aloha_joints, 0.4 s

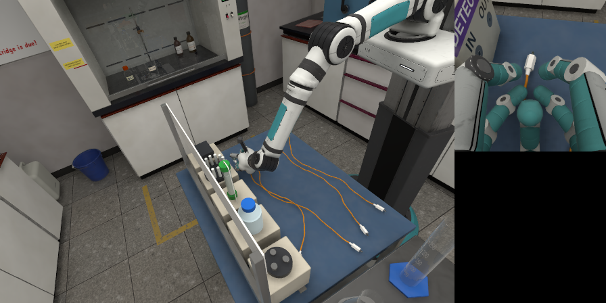R joints -15 88 60 107 -56 105, 711 -36 41, 28 -75 -60, -72 25 -64, 25, tips 0 -28 146, 27 -9 147, 7 10 146, 12 -17 93, -11 -4 147. Torso joints 928. Base. Camera 799 718 775, -4 -75 -66, -96 20 -18
[-0.255, 1.537, 1.052, 1.874, -0.983, 1.831, 0.16, 0.000, -0.028, 0.146, 0.027, -0.009, 0.147, 0.007, 0.010, 0.146, 0.012, -0.017, 0.093, -0.011, -0.004, 0.147, 0.928, 0.000, 0.000, 0.000]

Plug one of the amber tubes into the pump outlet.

[-0.235, 1.533, 1.080, 1.809, -0.940, 1.852, 0.16, 0.000, -0.028, 0.146, 0.027, -0.009, 0.147, 0.008, 0.010, 0.147, 0.012, -0.017, 0.093, -0.011, -0.003, 0.147, 0.928, 0.000, 0.000, 0.000]
